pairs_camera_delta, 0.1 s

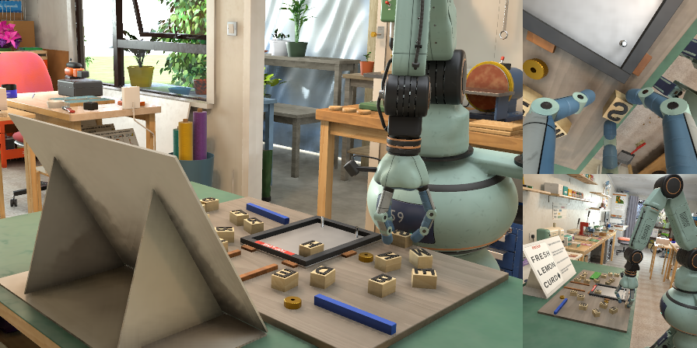R 249 107 1192, -2 97 23, 71 -15 69, 45, tips 0 -30 147, 27 16 146, -27 16 146. Base. Camera 412, 2 -97 -23

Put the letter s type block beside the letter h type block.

position x=+0 y=+0 z=+1 grip=-6 thumb thumb_x=+0 thumb_y=+3 thumb_z=+0 index index_x=-4 index_y=-2 index_z=+0 middle middle_x=+4 middle_y=-2 middle_z=+0
